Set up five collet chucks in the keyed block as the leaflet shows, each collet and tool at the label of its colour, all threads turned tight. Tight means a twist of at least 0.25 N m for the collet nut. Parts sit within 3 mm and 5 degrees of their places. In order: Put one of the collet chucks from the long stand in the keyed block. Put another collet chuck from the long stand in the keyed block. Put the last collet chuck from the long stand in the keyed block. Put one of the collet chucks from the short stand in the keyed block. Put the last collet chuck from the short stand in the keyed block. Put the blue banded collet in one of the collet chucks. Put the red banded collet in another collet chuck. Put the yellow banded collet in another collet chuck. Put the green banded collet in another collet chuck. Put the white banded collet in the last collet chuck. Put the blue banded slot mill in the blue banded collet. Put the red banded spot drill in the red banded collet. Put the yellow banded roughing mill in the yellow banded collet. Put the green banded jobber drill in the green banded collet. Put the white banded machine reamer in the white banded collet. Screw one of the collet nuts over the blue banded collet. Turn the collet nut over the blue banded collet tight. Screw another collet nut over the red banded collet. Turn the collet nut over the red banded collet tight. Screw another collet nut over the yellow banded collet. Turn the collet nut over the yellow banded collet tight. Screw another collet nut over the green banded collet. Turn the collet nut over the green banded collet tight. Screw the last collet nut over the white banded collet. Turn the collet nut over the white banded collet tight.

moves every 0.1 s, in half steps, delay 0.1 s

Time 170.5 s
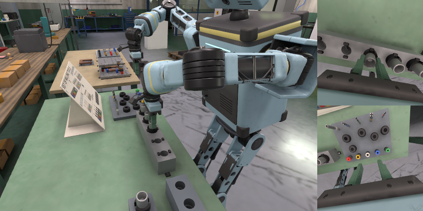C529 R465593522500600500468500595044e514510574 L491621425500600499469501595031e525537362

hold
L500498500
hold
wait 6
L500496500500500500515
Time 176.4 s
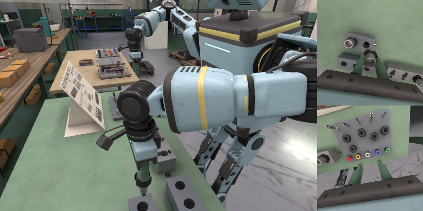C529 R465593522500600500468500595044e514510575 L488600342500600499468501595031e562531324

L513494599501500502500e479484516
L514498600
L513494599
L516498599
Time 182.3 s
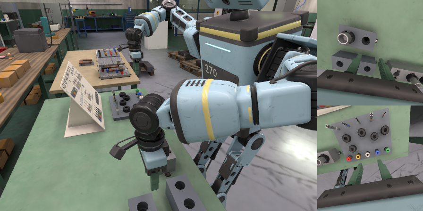C529 R465593522500600499468501595044e514510574 L493609340500600500469500595049e564533322

L493508405
L493504423
L499514450
L498512473
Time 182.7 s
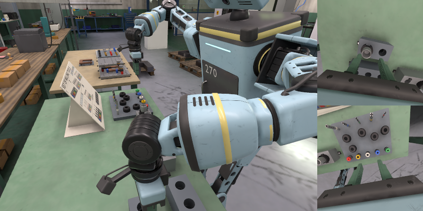C529 R465593522500600500468500595044e513510574 L492610322500600500469500595049e567536320

hold
hold
hold
hold
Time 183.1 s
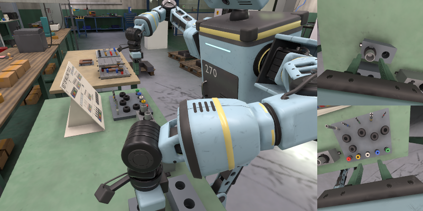C529 R465593522500600500468500595044e513510574 L491612319500600500469500595049e566537320

L500518500
L500534500500498500500
L503540501
L502534499
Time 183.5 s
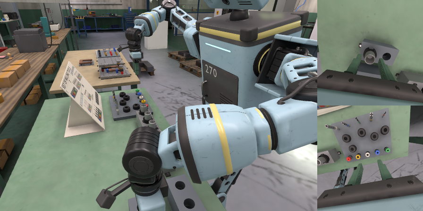C529 R465593522500600500468500595044e513510574 L491617319500600500468500595049e566539321

L500522500
hold
hold
L502498499500500500460
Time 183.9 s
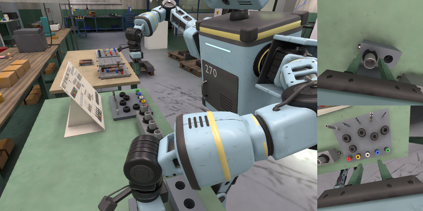C529 R465593522500600500468500595044e513510574 L491621319500600500468500595049e565541321

L502500499500500500460
L500500500500500500460
hold
L500498500
L500482500
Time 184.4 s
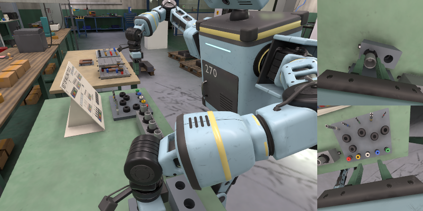C529 R465593522500600500468500595044e513510574 L492620319500600500468500595031e565541321

L500462500
L497434499
L500414504e511460498
L504416530e513458499
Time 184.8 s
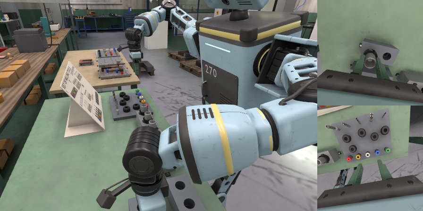C529 R465593522500600500468500595044e514510575 L492613319500600500468500595031e567538320

L510436557498500501500e513468499
L512462581e507478500
L516484599e499484503
L518496607e490488506
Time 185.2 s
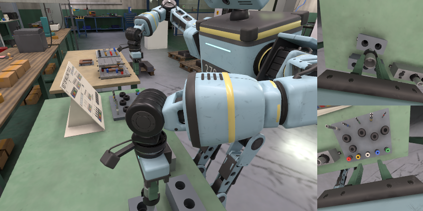C529 R465593522500600500468500595044e514510574 L493599330499600499468501595031e569531320

L516494608e484488509
L518496607e477486513
L518494607e473482518
L518494607e466484522
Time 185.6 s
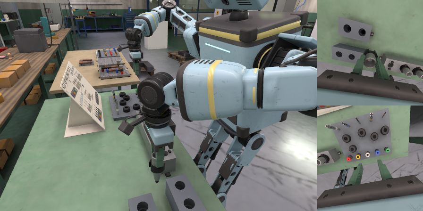C529 R465593522500600500468500595044e514510575 L497599354500600499468501595031e566528322

L517496606e459486526
L518500603502500499500e455486530
L514498593
L511504567
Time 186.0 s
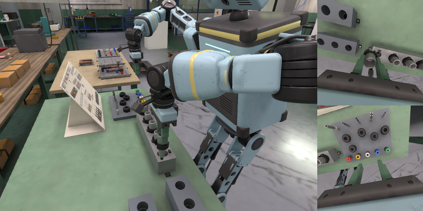C529 R465593522500600500468500595044e513510574 L501599377500600499468501595031e557525328

L510514541
L504508519
hold
hold
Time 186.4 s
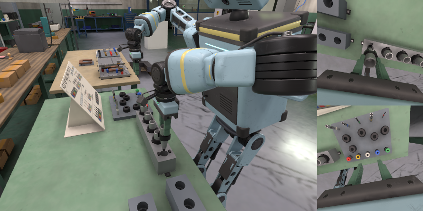C529 R465593522500600500468500595044e513510574 L503601388500600499468501595031e552525332

L502510499
L502528499
L502544499
L500552500
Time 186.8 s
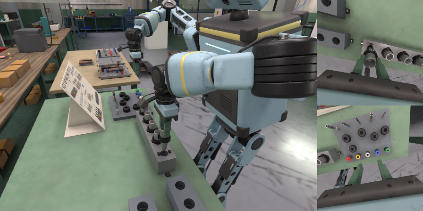C529 R465593522500600500468500595044e513510574 L503605388500600499468501595031e551527332

L500554500e489524504
L500546500500502500500e490520503
L500532500e492514502
L503522501e493512504
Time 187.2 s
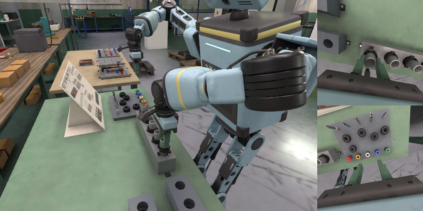C529 R465593522500600500468500595044e514510574 L503616387500600499469501595031e549532332

L500512500e498506501
L500512500e498506501
Le498506501
L500502500
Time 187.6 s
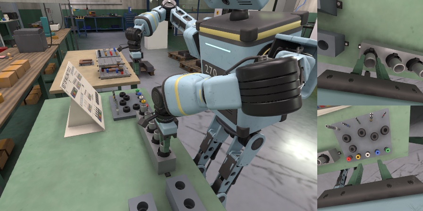C529 R465593522500600500468500595044e513510574 L503621387500600499469501595031e548535333

hold
hold
L500498500
hold
hold
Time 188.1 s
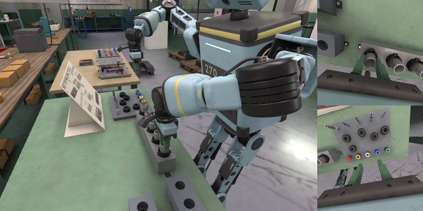C529 R465593522500600500468500595044e513510574 L503621387500600499469501595031e548535333

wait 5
L500500500500500500515
hold
hold
hold
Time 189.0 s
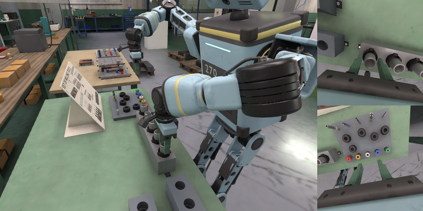C529 R465593522500600500468500595044e513510574 L503621387500600499469501595046e548535333

L500498500
L500486500
L501468497
L506448487
L512436472
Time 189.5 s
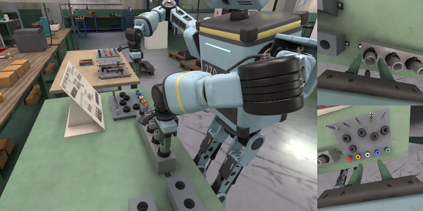C529 R465593522500600500468500595044e513510574 L503618387500600499469501595046e549533332

L524446445
L536462422e578482455
L540470410
L539472408
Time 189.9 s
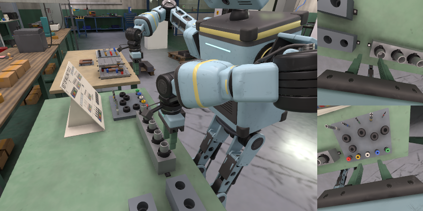C529 R465593522500600499468501595044e513510574 L508606376500600500469500595046e562528324

L540476410
L540476410
L539474408
L538474409e585510483
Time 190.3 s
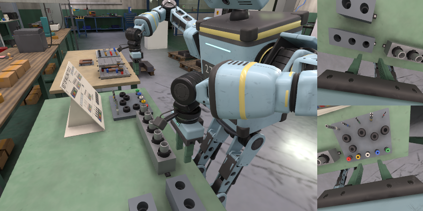C529 R465593522500600499468501595044e513510574 L517600356500600500469500595046e583530316

L538476414
L534478423
L524484442
L515490461
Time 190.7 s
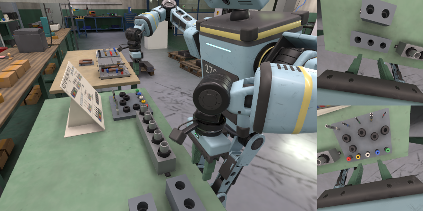C529 R465593522500600499468501595044e513510574 L526595337500600501469499595046e600534313

L508496482
hold
hold
hold
hold
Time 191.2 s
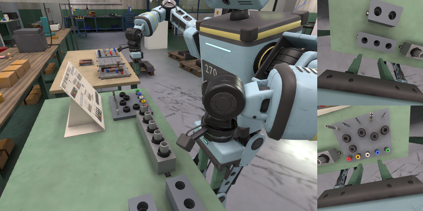C529 R465593522500600500468500595044e513510574 L528593332500600500469500595046e603535313

R499500505501502502500
R499498514
R500498523501504502500
R499500531501506502500
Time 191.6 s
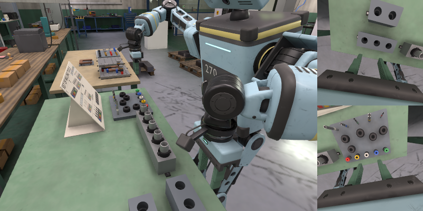C529 R465593524499600500470500595044e514510575 L528593332500600500469500595046e603535313

R499502538503508501500e520506519
R500502544503508501500e524508521
R502504547502510503500e528516525
R505508548502510503500e530522529
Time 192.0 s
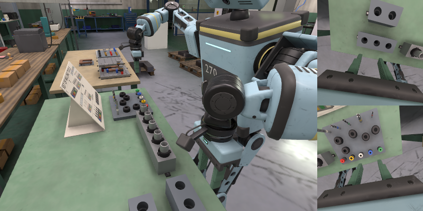C529 R465593533498600501475498597044e519512580 L528593332500600500469500595046e603535313

R508514546501510502500
R507516544500508500500
R510524541499508498500e525542527
R510526533497506499500e525548527
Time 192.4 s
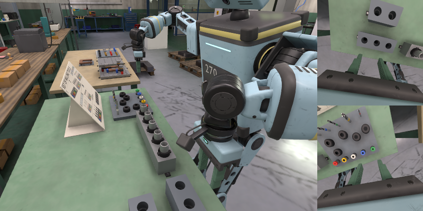C529 R466596542497600501482498598044e525518586 L528593332500600500469500595046e603535313

R512530525497504499500e523548524
R512532516499504498500e515550519
R510536506499502498500e508554514 L500500500
R506536499499498498500e500552507
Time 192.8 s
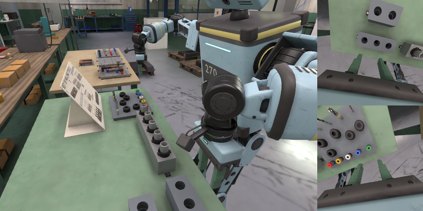C529 R468602547498600499485500599044e530529591 L528593332500600500469500595046e603535313

R504536491498496497500e498552504
R503534485498494497500e490548499
R500528479499492498500e486544499
R500526477502492499500
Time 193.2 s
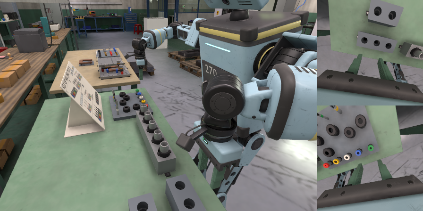C529 R469611544500600498481502598044e529540593 L528593332500600500469500595046e603535313

R497524474502492499500
R495520475500490500500e483532491
R495516475500490500500e483522491
R495510475500492500500e483516491
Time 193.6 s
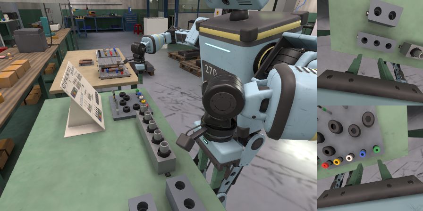C529 R468616539501600498474502597044e526549591 L528593332500600500469500595046e603535313

R493508481503494501500e483514491
R496508486503494501500
R496504489
R499502494500498500500
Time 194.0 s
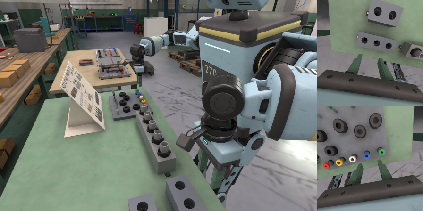C529 R467617534500600500470500595044e522552589 L528593332500600500469500595046e603535313

hold
R500500500
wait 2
R497516495
R497534490498498501500
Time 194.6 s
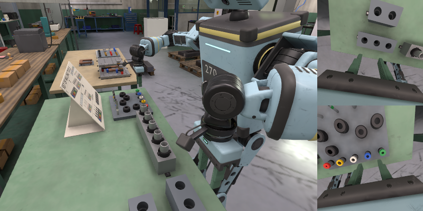C529 R467617534500600500469500595044e522553589 L528593332500600500469500595046e603535313

R498550489
R497558490499498503500
R497552495
R501540497
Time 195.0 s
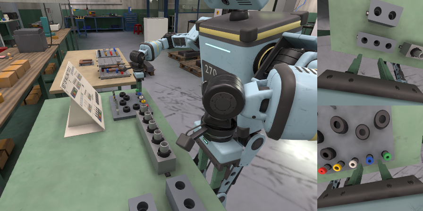C529 R466628532499600499468501595044e520557587 L528593332500600500469500595046e603535313

R500520500
hold
hold
R500500500500498500460
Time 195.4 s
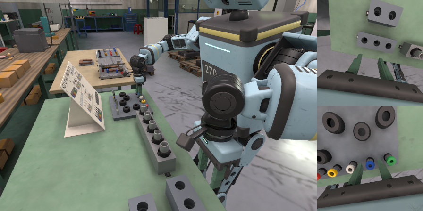C529 R466633531499600499468501595044e519559586 L528593332500600500469500595046e603535313

R500500500500498500460
R500500500500500500460
hold
R500498500
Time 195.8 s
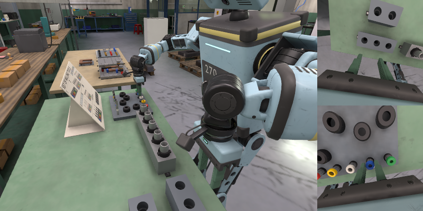C529 R466633531499600499467501594025e519559586 L528593332500600500469500595046e603535313

R500482500
R501464497
R505446481
R511436459
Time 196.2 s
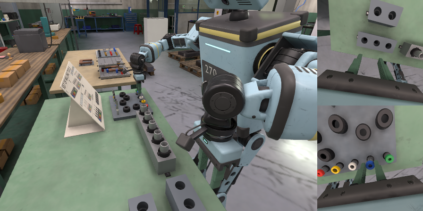C529 R466628531499600499467501594025e520558587 L528593332500600500469500595046e603535313

R517444430
R523462408499500498500
R525470400e448536454
R524472398
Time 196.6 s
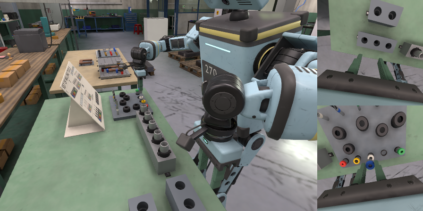C529 R471617514499600499467501594025e514562583 L528593332500600500469500595046e603535313

R526472397
R527474399
R525472400e441520421
R527472399e437492419
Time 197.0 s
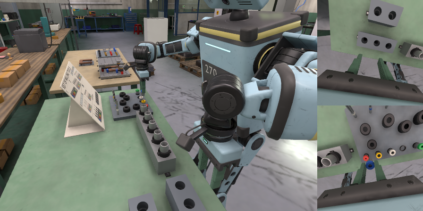C529 R476611495499600499467501594025e501570568 L528593332500600500469500595046e603535313

R526474397e436472417
R526480397e442470411
R526484397e449472407
R526490397e459484401
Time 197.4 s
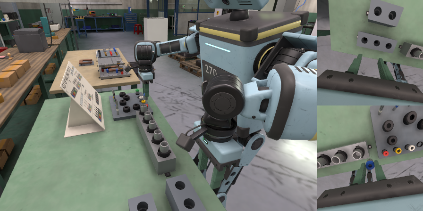C529 R483605469499600499467500594025e488566549 L528593332500600500469500595046e603535313

R526496397e467484399
R527496394e475478397
R527496394e486486395
R528498396e495496395
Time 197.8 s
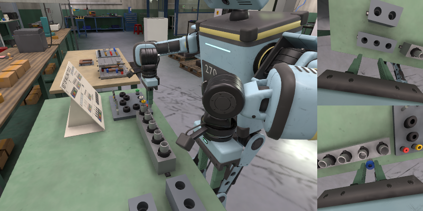C529 R489604446499600499467500594025e480562526 L528593332500600500469500595046e603535313

R526500397
R526498397
R525496395
R527498394
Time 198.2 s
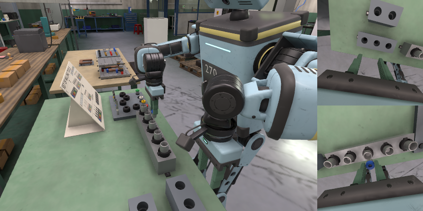C529 R495604426500600499467501594025e480561502 L528593332500600500469500595046e603535313

R528498396
R526498397
R524498401
R523502411
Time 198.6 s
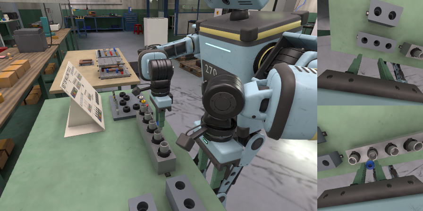C529 R502603400500600500467500594025e487558479 L528593332500600500469500595046e603535313

R517508433498500501500
R508512458
R503508482
hold
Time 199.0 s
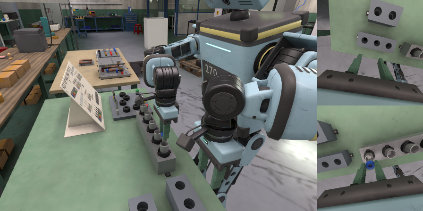C529 R506605387500600499467501594025e495557465 L528593332500600500469500595046e603535313

R498500501
hold
R500502500
R499512498
R498524497
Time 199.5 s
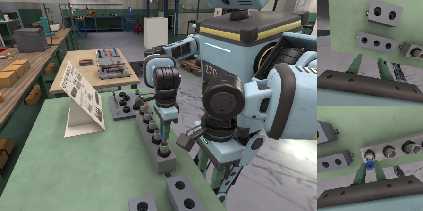C529 R506605387500600499467501594025e496557465 L528593332500600500469500595046e603535313

R499532498
R500532500
R500526500
R500518500
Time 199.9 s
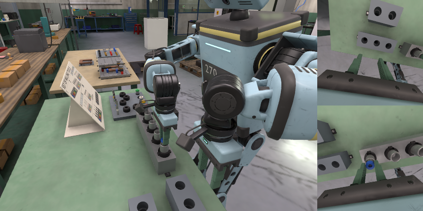C529 R505611387500600499467501594025e496560465 L528593332500600500469500595046e603535313

R500510500
hold
hold
R500500500
hold
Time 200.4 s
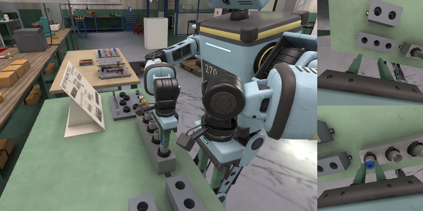C529 R505614387500600499467501594025e497561465 L528593332500600500469500595046e603535313

hold
hold
R500500500500500500515
hold
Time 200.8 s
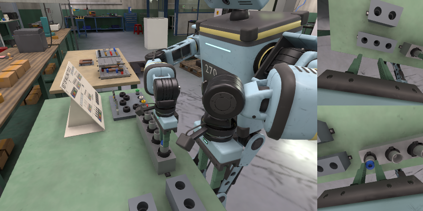C529 R505614387500600499467501594025e496561465 L528593332500600500469500595046e603535313

hold
hold
R500494500
R499482498
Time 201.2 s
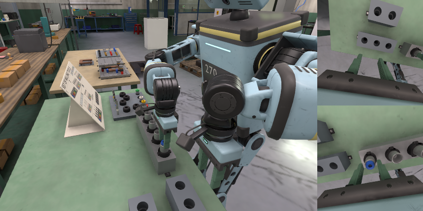C529 R505614387500600499467501594040e496561465 L528593332500600500469500595046e603535313

R496470509500502500503
R491466540
R484472569
R479488588
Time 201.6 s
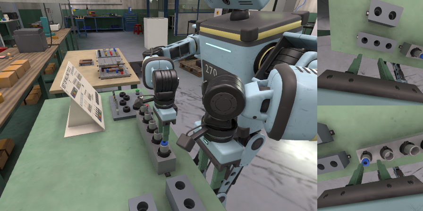C529 R504607392499600499468501595040e493559468 L528593331500600500469500595046e603535313

R478502598
R477506601
R477506601
R477506601
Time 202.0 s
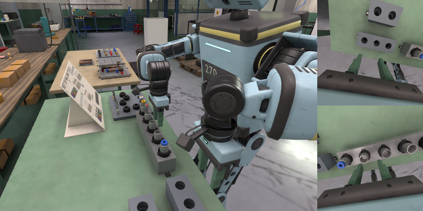C529 R499607414499600498468501595043e484560488 L528593332500600500469500595046e603535313

R478506603
R478506603e491510600
R477506601e498510600
R477506601
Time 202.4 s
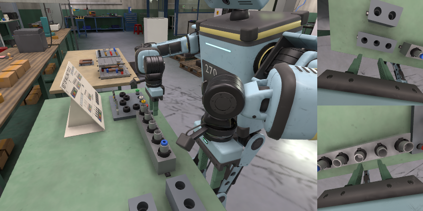C529 R493608436499600498468501595043e479562510 L528593332500600500469500595046e603535313

R477506601
R479506600
R479506600
R477508601
